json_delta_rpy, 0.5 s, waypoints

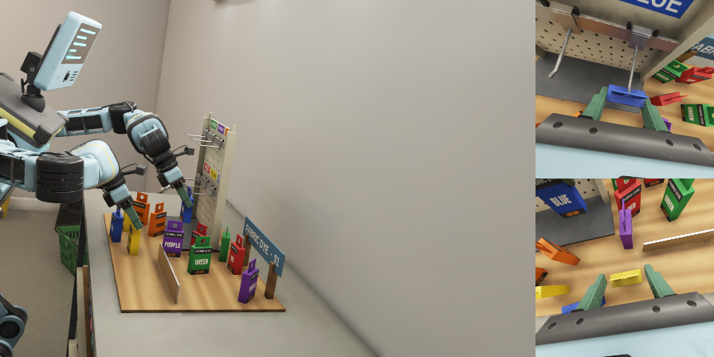R 465 -182 945, 56 9 -82, 16 -99 0, 66. L 611 -74 992, 57 7 -82, 13 -99 0, 55. Base. Camera 438 -1658 1420, 25 95 -19, 96 -22 17

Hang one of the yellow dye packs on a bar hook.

{"right": {"position": {"x": -0.9, "y": -0.1, "z": -35.1}, "grip": 0.55}, "left": {"position": {"x": 49.8, "y": 7.2, "z": -7.7}, "rotation": {"roll": 0.0, "pitch": -0.1, "yaw": 0.0}, "grip": 0.47}, "base": {"forward": 0.1, "left": 0.0, "turn_left": 0.0}}
